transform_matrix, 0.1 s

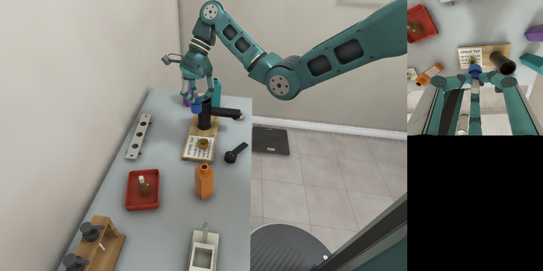R 546 85 238, 0 0 -100, 4 -100 0, 16, tips 0 -17 150, 15 8 151, -14 8 150. Base. Camera 90 520 713, 48 -50 -72, -71 -70 1
matrix: 0.999 0.043 -0.003 0.546 0.043 -0.999 0.003 0.085 -0.002 -0.003 -1.000 0.238; gripper: 0.016; thumb: 0.000 -0.017 0.150; index: 0.015 0.008 0.151; middle: -0.014 0.008 0.150
base: 0.000 0.000 0.000

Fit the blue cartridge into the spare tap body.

matrix: 0.996 0.087 0.004 0.571 0.087 -0.996 -0.003 0.036 0.004 0.003 -1.000 0.242; gripper: 0.023; thumb: 0.000 0.012 0.132; index: -0.021 -0.014 0.119; middle: 0.020 -0.012 0.121
